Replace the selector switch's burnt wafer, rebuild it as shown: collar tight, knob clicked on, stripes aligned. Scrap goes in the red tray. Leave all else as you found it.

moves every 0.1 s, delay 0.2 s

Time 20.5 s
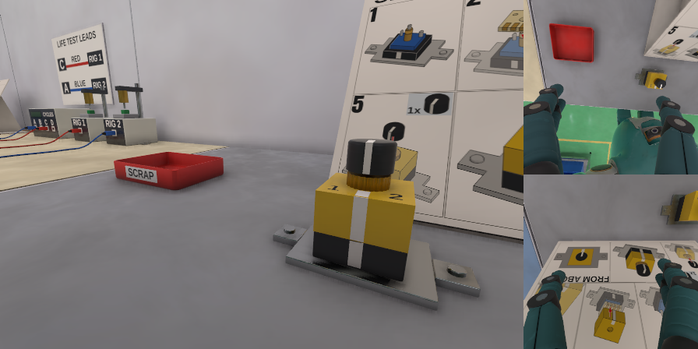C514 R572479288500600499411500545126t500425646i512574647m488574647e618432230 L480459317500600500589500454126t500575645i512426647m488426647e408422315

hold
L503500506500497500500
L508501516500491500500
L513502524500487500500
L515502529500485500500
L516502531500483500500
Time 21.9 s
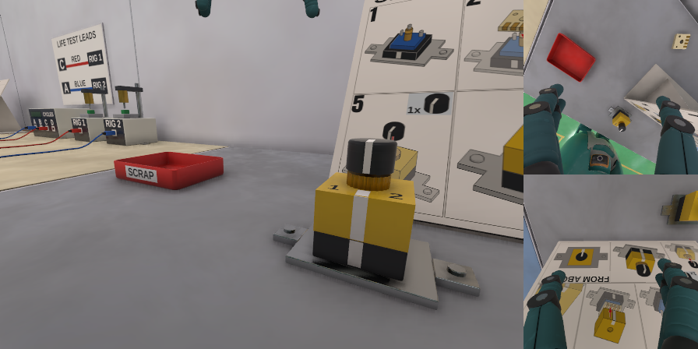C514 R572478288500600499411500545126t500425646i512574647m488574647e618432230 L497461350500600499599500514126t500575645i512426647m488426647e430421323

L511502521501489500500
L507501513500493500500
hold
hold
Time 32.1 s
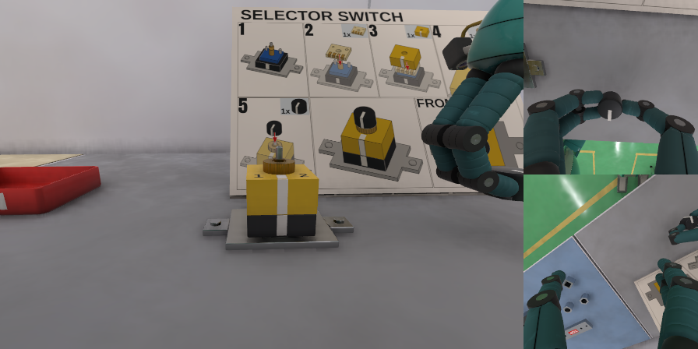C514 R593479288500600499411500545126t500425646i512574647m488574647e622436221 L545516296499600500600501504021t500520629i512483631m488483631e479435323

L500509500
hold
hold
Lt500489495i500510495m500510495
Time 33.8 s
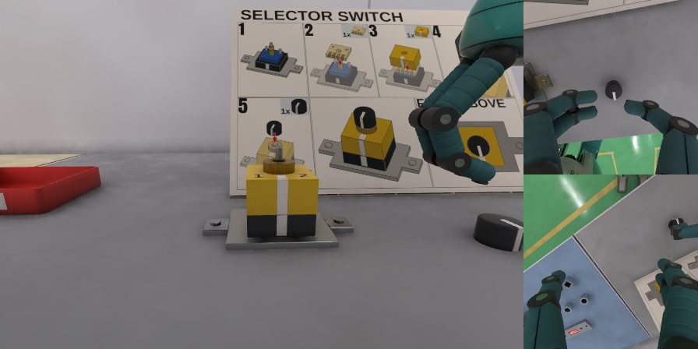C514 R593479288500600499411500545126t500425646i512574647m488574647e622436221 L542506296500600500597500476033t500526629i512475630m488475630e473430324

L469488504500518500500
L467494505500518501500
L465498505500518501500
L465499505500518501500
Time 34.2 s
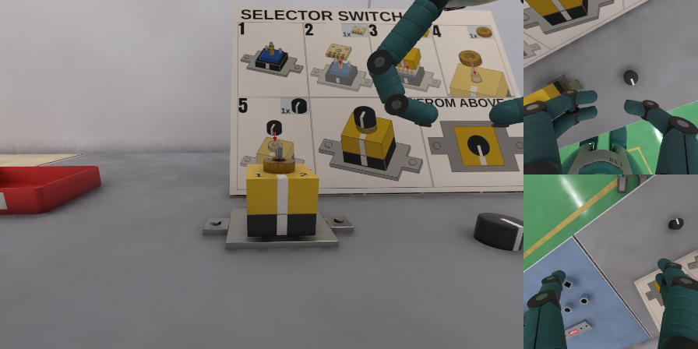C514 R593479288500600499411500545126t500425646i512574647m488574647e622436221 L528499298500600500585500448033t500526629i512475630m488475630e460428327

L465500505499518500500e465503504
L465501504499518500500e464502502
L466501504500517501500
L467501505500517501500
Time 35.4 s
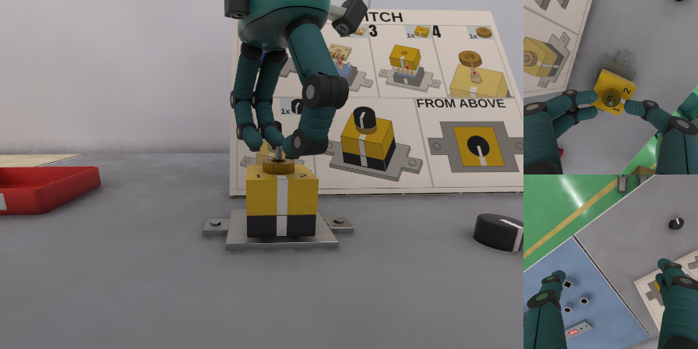C514 R593479288500600499411500545126t500425646i512574647m488574647e622436221 L500507303500600500537500407033t500526629i512475630m488475630e431436330

hold
hold
Lt500496500i500504500m500504500
Lt500495500i500505500m500505500
hold
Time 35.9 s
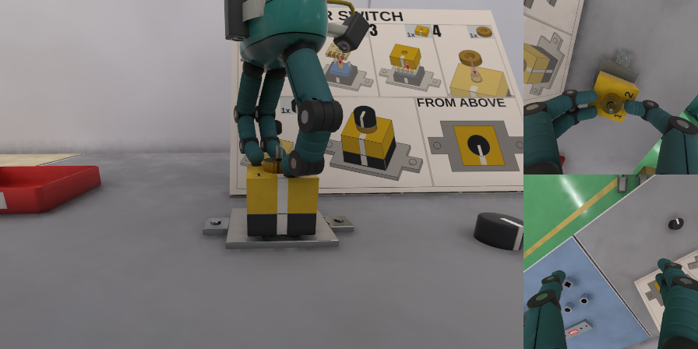C514 R593478289500600499411500545126t500425646i512574647m488574647e622436221 L500509303500600500535500406033t500525629i512475630m488476630e431436330

Lt500497500i500505500m500505500
Lt500503500i500505500m500505500
Li500505500m500505500
Li500505500m500505500
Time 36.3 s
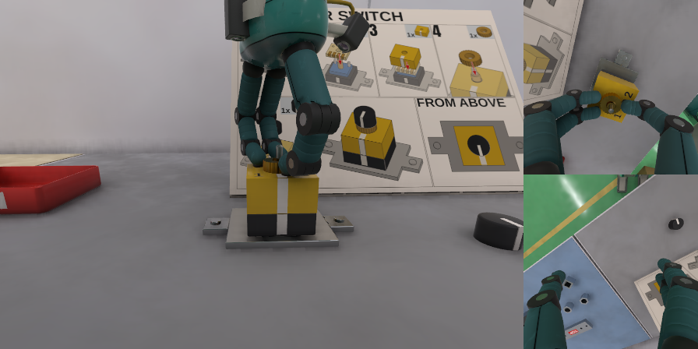C514 R593478289500600499411500545126t500425646i512574647m488574647e622436221 L500509302500600500535500406022t500522630i512482630m488482630e431436330

Lt500501500i500500501m500505500
Lt500495499i500502499m500502499
Lt500489495i500506496m500506496
L500500499t500484492i500511494m500510494
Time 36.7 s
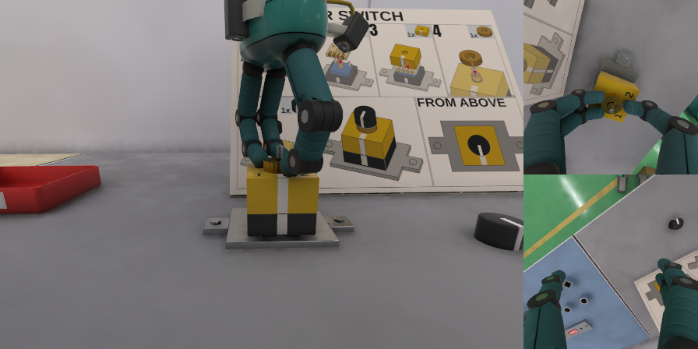C514 R593478289500600499411500545126t500425646i512574647m488574647e622436221 L500509303500600500535500406022t500524630i512484631m488486631e431436330

Lt500489494i500509495m500509495
L500499499500497500500t500491495
L500499500500478500500
L500499500500457500500t500490495
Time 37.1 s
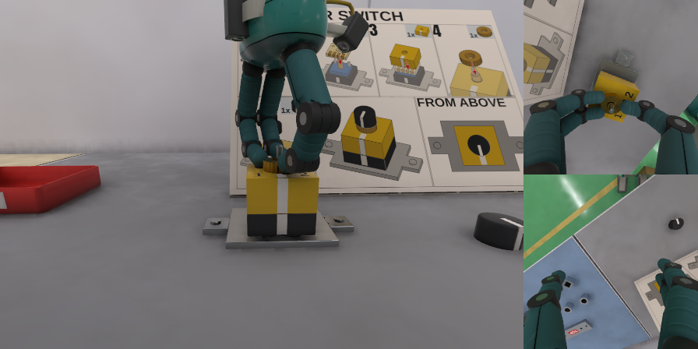C514 R593478289500600499411500545126t500425646i512574647m488574647e622436221 L500509303500600500536500407018t500520629i512485630m488485631e431436330

L500499500500448500500e501494498
L500499500500446500500
L500500500500446500500t500488494i500511494m500511494e501492497
L500499500500446500500t500487493i500512493m500512493
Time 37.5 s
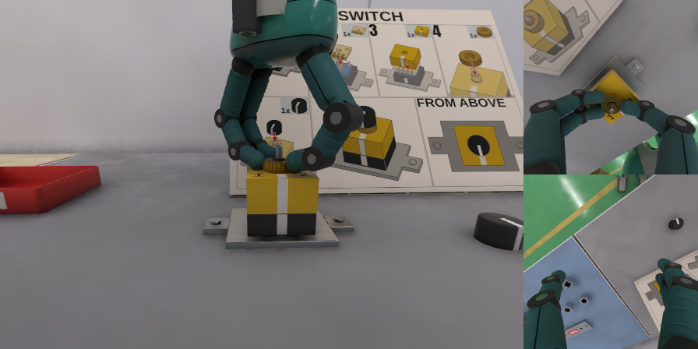C514 R593479288500600499411500545126t500425646i512574647m488574647e622436221 L500509302500600500583500445018t500520629i512485630m488485631e432434330

L500499501500446500500t500486493
L500499501500446500500t500484492i500515492m500514492
L500499501501446500500e501492497
L500500501501446500500
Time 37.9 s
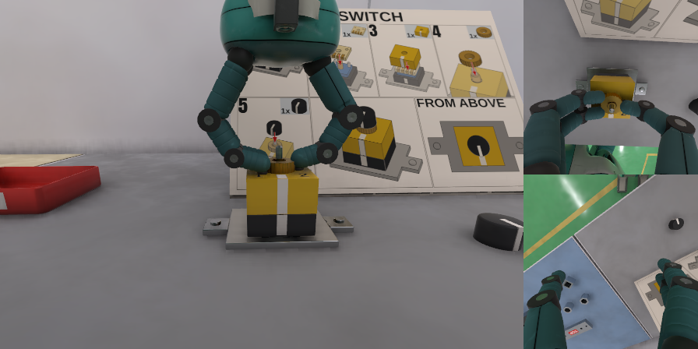C514 R593479288500600499411500545126t500425646i512574647m488574647e622436221 L500509302500600500597500522018t500520629i512485630m488485631e432432329

L500500501500446500500
L500500501500446500500e499493498
L499500501500446500500
L499500501500446500500
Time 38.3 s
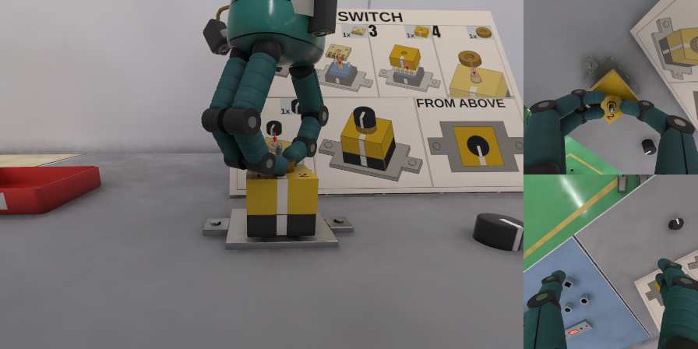C514 R593479288500600499411500545126t500425646i512574647m488574647e622436221 L500509302500600500551500586018t500520629i512484631m488485631e433429328

L499500501500445500500e500494497
L499500501500446500500
L499500501500446500500e500491496
L499500501500449500500
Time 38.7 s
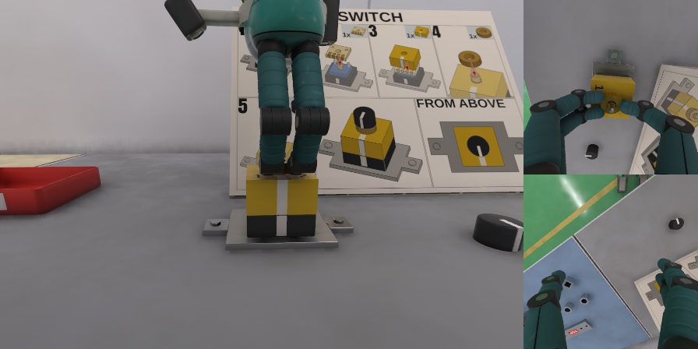C514 R593479288500600499411500545126t500425646i512574647m488574647e622436221 L500509302500600500473500596018t500520629i512484631m488485631e433427327

L499500501500468500500
hold
hold
hold
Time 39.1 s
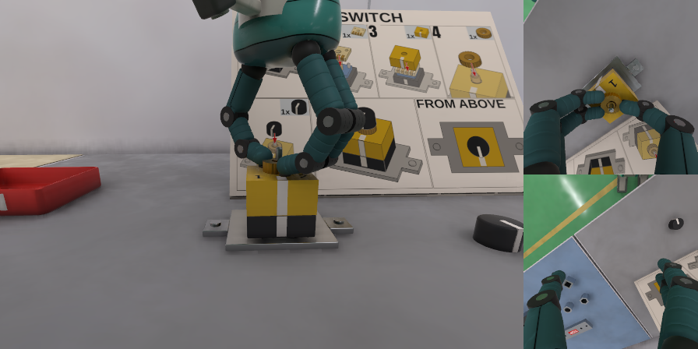C514 R593479288500600499411500545126t500425646i512574647m488574647e622436221 L500509302500600499424501565018t500520629i512484631m488485631e433425326

Lt500492496i500508496m500508496
Lt500499500i500501500m500501500
Lt500502500i500499500m500499500
L499500500501505501500t500503500i500497500m500497500
L499501500501524500500t500504500i500496500m500496500
L500501500500544500500t500503500i500496500m500496500e499505502
L500500500500554500500t500501500i500496500m500496500
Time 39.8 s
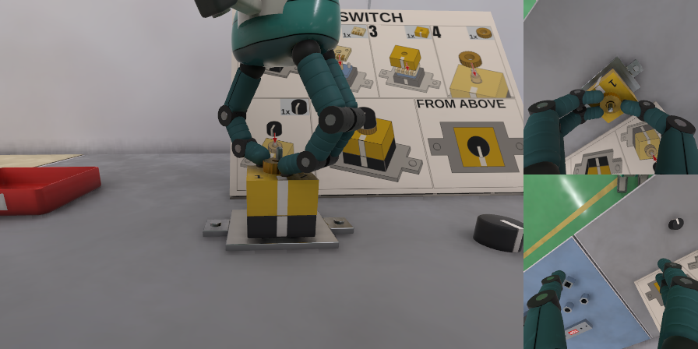C514 R593479288500600499411500545126t500425646i512574647m488574647e622436221 L500509302500600500429500571023t500522629i512482631m488483631e433426326

L500499500500555500500i500498499m500497499
L500500500500555500500t500499500m500499499e499505502
L500501500500555500500
L500500500500555500500t500499500
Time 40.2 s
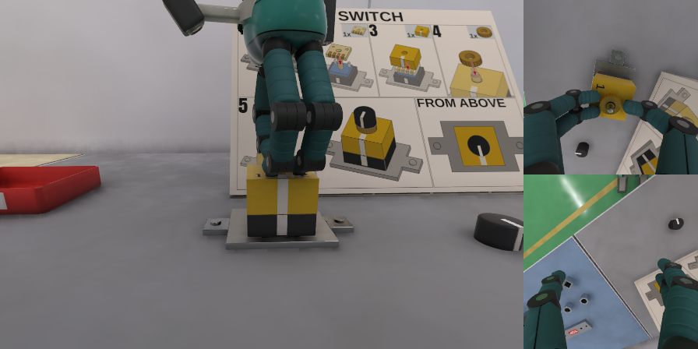C514 R593479288500600499411500545126t500425646i512574647m488574647e622436221 L500509303500600500500500600029t500524629i512478631m488478631e432428327

L500500500500555501500e500506503
L500500500500555500500
L500500500500555500500e500505502
L500500500500554500500
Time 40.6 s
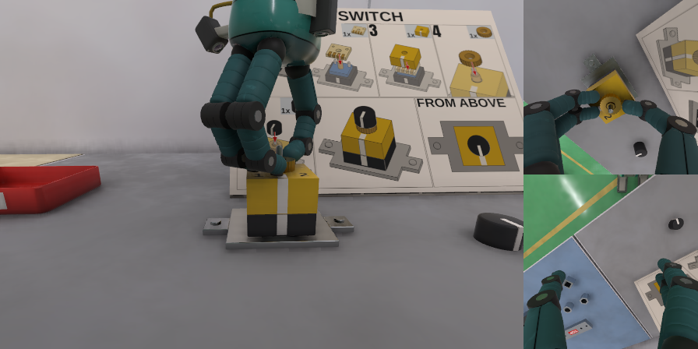C514 R593478288500600499411500545126t500425646i512574647m488574647e622436221 L500508303500600500574500567028t500523629i512478630m488479631e432431328

L500500500500555500500
L500501500500555500500e500506502
L500501500500555500500
L500500500500555500500e500503501
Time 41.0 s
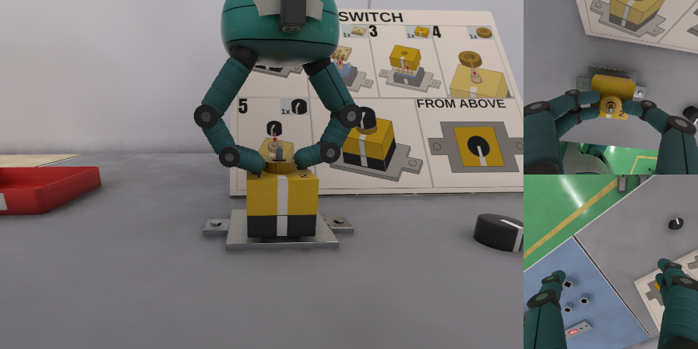C514 R593479288500600499411500545126t500425646i512574647m488574647e622436221 L500509303500600500600500492027t500523629i512478630m488479631e432434330

L500500500500555500500
L500500500500554500500
L500500500500554500500e499505502
L500500500500555500500
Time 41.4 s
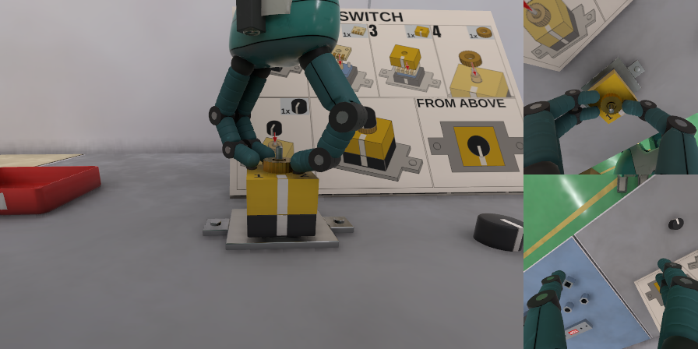C514 R593479288500600499411500545126t500425646i512574647m488574647e622436221 L500509303500600500562500421027t500523629i512478630m488479631e432436330

L500500500500555500500e500504501
L500500500500555500500
L500500500500555500500
L500500500500555500500e500504501
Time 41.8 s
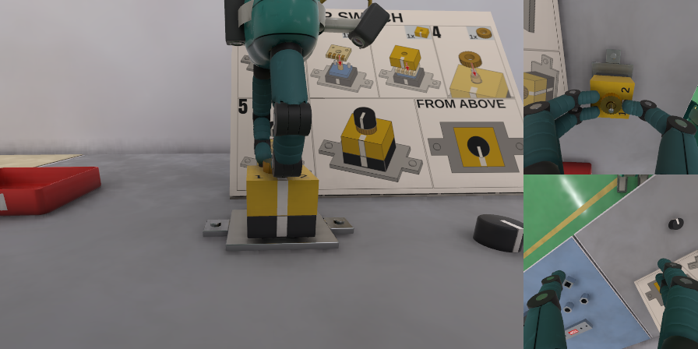C514 R593479288500600499411500545126t500425646i512574647m488574647e622436221 L500509303500600500484500401027t500523629i512478630m488479631e431438331

L500501500500555501500
L500500500500555500500
L500500500500555500500e499503501
L499500500500555500500
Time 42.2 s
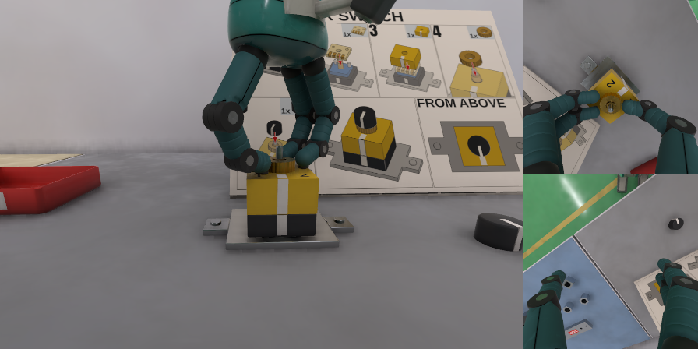C514 R593479288500600499411500545126t500425646i512574647m488574647e622436221 L500509302500600500417500445027t500523629i512478630m488479631e431441332

L500500500500551500500
L500500500500532501500
L500500500
hold
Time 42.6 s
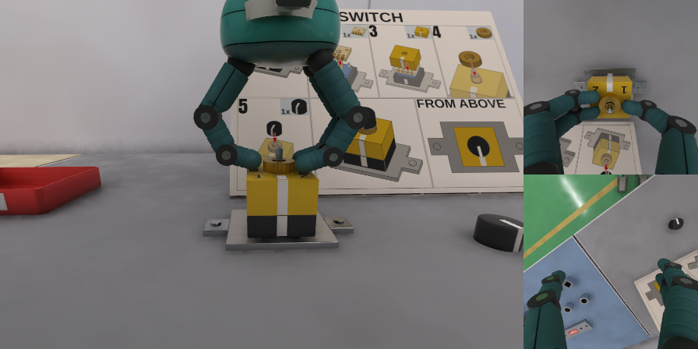C514 R593479288500600499411500545126t500425646i512574647m488574647e622436221 L500509302500600500402500520027t500523629i512478630m488479631e431443332

hold
Lt500495500i500505500m500505500
hold
L500500500500499500500i500505500m500505500
Lt500502500i500505500m500505500
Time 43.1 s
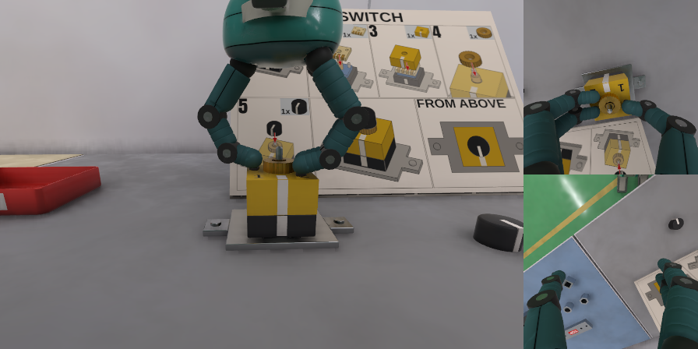C514 R593479288500600499411500545126t500425646i512574647m488574647e622436221 L500509302500600500402500521023t500521629i512480630m488481631e432443332

L500500500500498500500t500500499i500501499m500502499
L500500500500495500500t500496497i500503498m500504498
L500500500500477500500t500491495i500506496m500506496e499495499
L500500500500457499500t500491496m500507496
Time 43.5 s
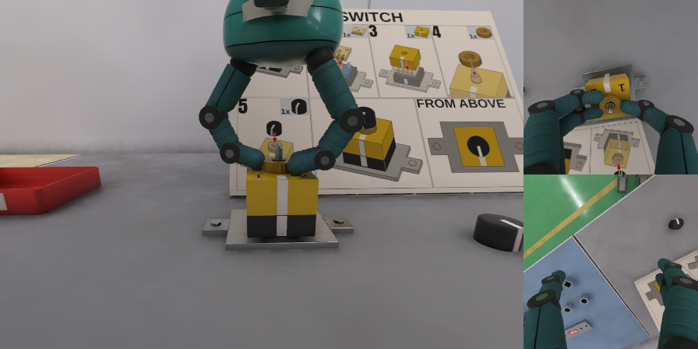C514 R593479288500600499411500545126t500425646i512574647m488574647e622436221 L500509302500600500402500518020t500521629i512483631m488483631e432443332

L500500500500447499500t500491496i500508497m500508496
L500500500500445500500e499495499
L500500500500445500500
L500500501500446500500e500493498
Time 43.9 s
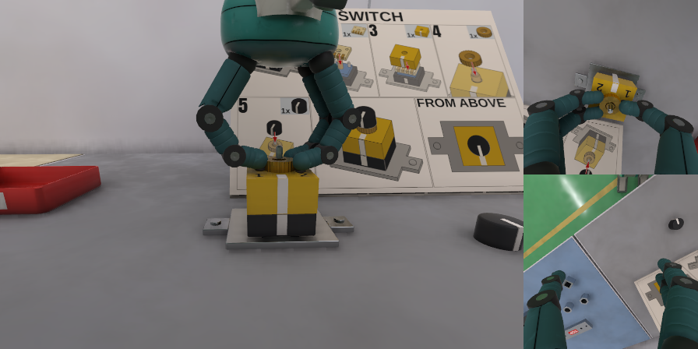C514 R593479288500600499411500545126t500425646i512574647m488574647e622436221 L500509302500600500410500457019t500519628i512483630m488483631e432440332

L500500501500446500500
L500500501500445500500
L500500501500445500500e500494498
L499500501500445500500
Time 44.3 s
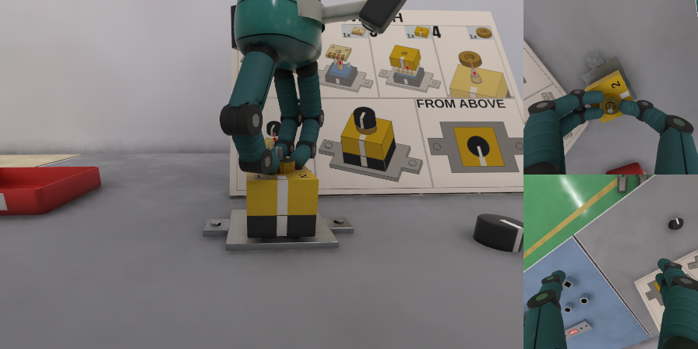C514 R593479288500600499411500545126t500425646i512574647m488574647e622436221 L500509302500600500470500405019t500519629i512483630m488484631e432439331

L499500501500445500500
L499500501500445500500e499494498
L499500500500445500500
L500500500500446500500e500493498
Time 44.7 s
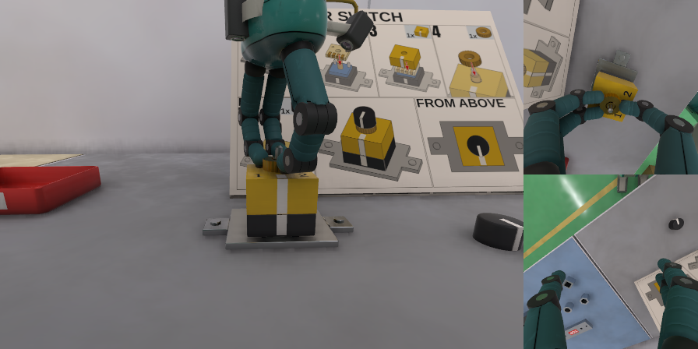C514 R593479288500600499411500545126t500425646i512574647m488574647e622436221 L500509302500600500549500413018t500519629i512484631m488484631e432436330

L499500500500446500500
L499500500500445500500e499494498
L499500500500445500500
L499500500500445500500e500492497
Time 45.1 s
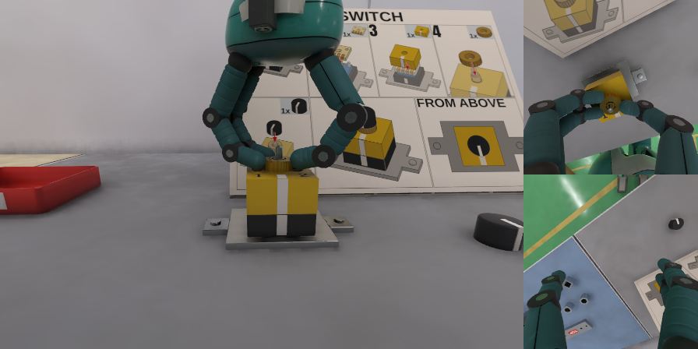C514 R593479288500600499411500545126t500425646i512574647m488574647e622436221 L500509302500600500597500476018t500519629i512484631m488484631e432433329

L499500500500446500500
L499500500500445500500
L499500500500446500500e499494498
L499500500500446500500
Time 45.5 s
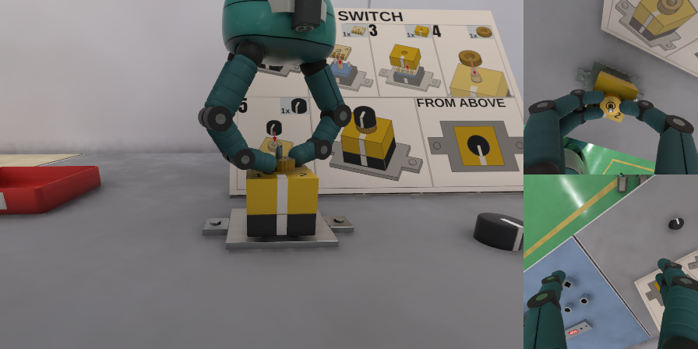C514 R593479288500600499411500545126t500425646i512574647m488574647e622436221 L500509302500600500583500555018t500519629i512484631m488484631e432431328

L499500500500445500500
L499500500500445499500e500493496
L500500500500445499500
L500500500500445500500
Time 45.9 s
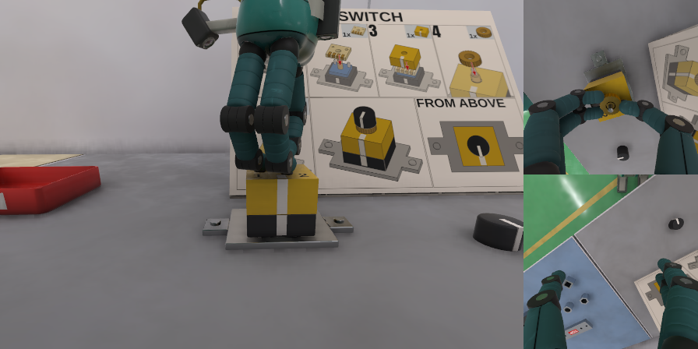C514 R593479288500600499411500545126t500425646i512574647m488574647e622436221 L500509302500600500517500599019t500519629i512484631m488484631e432428327

L500500500500445500500e502493497
L500500500500450500500
L500500500500469500500
L500500500500489500500
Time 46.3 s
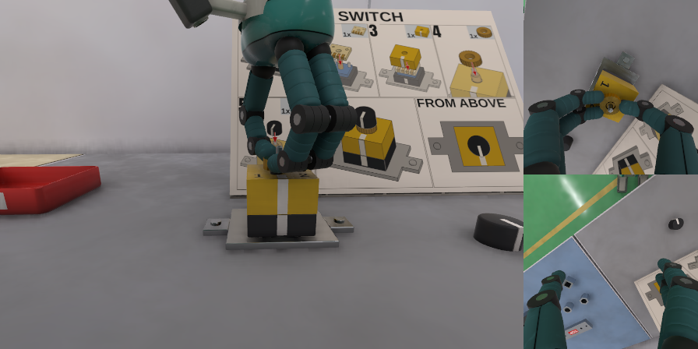C514 R593479288500600499411500545126t500425646i512574647m488574647e622436221 L500509302500600500439500580019t500519629i512484631m488484631e433425326

L500500500500498500500
hold
Lt500493498i500506497m500506497
Lt500498499i500502499m500502499
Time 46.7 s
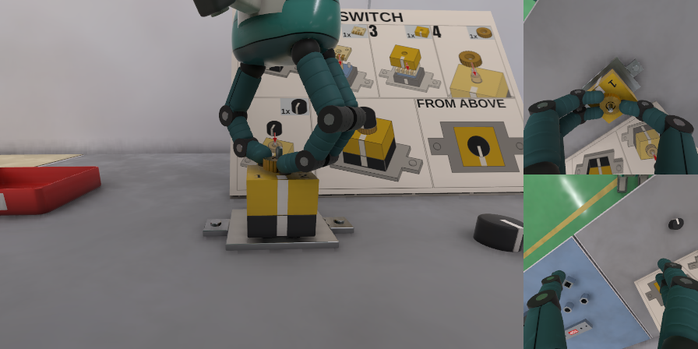C514 R593479288500600499411500545126t500425646i512574647m488574647e622436221 L500509302500600500426500567019t500519629i512484631m488484631e433425326

L500500500500501500500t500501500i500499500m500499500
Lt500502500i500498500m500498500
L500500500500505500500t500503500i500496500m500496500
L500500500500524500500t500503500
L500500500500543500500e500503501
L500500500500552500500t500501500i500498500m500498500
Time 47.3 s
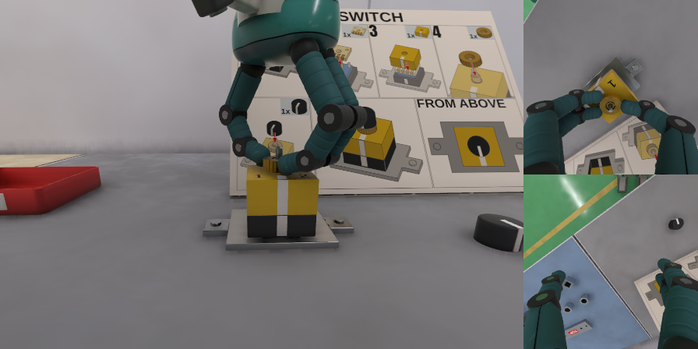C514 R593479288500600499411500545126t500425646i512574647m488574647e622436221 L500509302500600500432500573024t500522629i512481631m488481631e433426326

L500500500501554500500t500499500
L500500500501555500500e499506503
L500500500500555500500
L500500500500555500500e499505502
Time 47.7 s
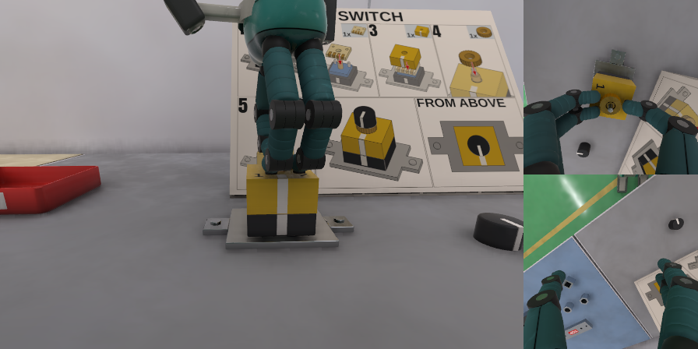C514 R593479288500600499411500545126t500425646i512574647m488574647e622436221 L500508302500600500502500600027t500523629i512479631m488479631e432428327

L500501500500554500500
L500500500500554500500
L499500500500555501500e500505502
L500500500500555500500
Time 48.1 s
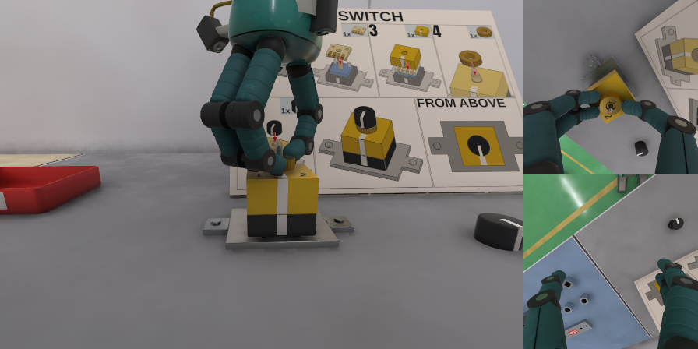C514 R593479288500600499411500545126t500425646i512574647m488574647e622436221 L500508302500600500575500567027t500522629i512478631m488478631e432431329

L500500500500555500500
L500500500500555500500e499504502
L500500500500555500500
L500500500500555500500
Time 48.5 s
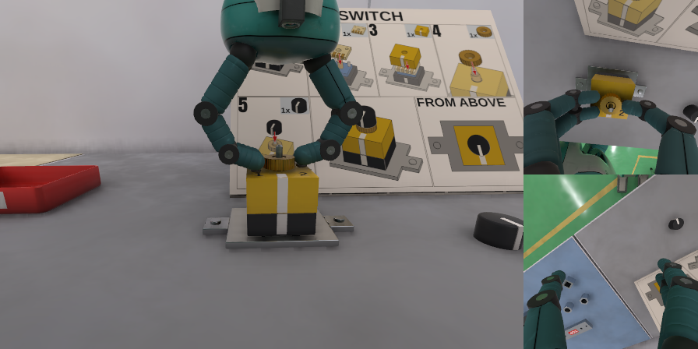C514 R593478288500600499411500545126t500425646i512574647m488574647e622435221 L500508303500600500600500490027t500522629i512478631m488478631e432433329

L500501500500554500500e499505502
L500500500500554500500
L500500500500555500500
L500500500500555500500e500504501
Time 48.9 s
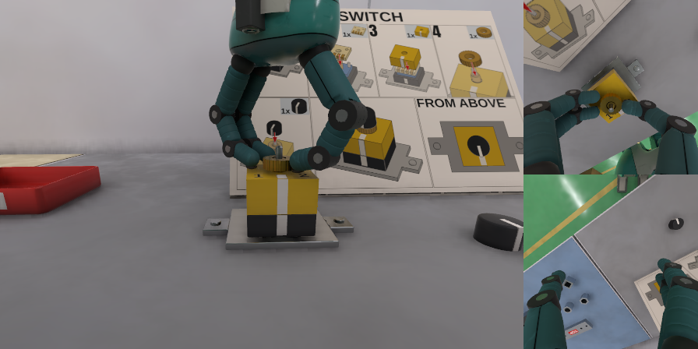C514 R593479288500600499411500545126t500425646i512574647m488574647e622436221 L500509302500600500561500421027t500522629i512478631m488478631e432436330

L500500500500555500500
L500500500500554500500
L499500500500554500500e500505501
L500500500500555500500
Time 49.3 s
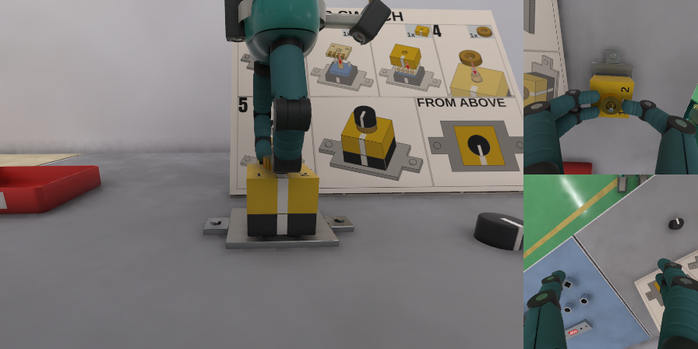C514 R593479288500600499411500545126t500425646i512574647m488574647e622436221 L500508302500600500483500401027t500522629i512478631m488478631e431438331

L500500500500555500500e500504501
L500500500500555501500
L500500500500554500500
L500500500500554500500e500504501
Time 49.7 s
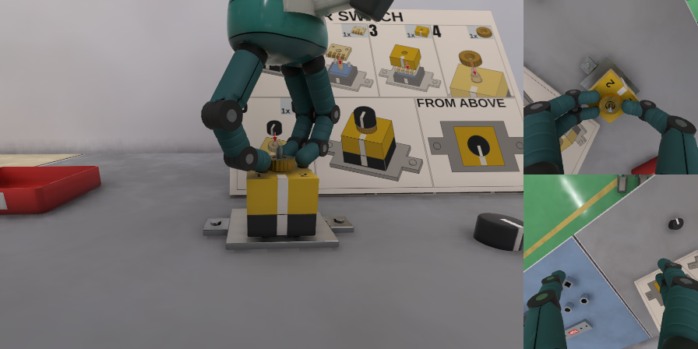C514 R593479288500600499411500545126t500425646i512574647m488574647e622436221 L500508302500600500416500445027t500522629i512478631m488478631e431440332

L500500501500551500500
L500500500500532500500
hold
L500500500500502500500
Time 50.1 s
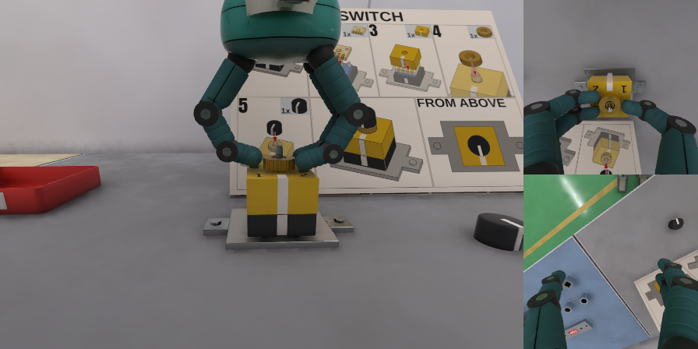C514 R593479288500600499411500545126t500425646i512574647m488574647e622436221 L500508303500600500402500518027t500522629i512478631m488478631e431443332

hold
hold
L500500500500499500500t500496501i500505500m500505500
Lt500495501
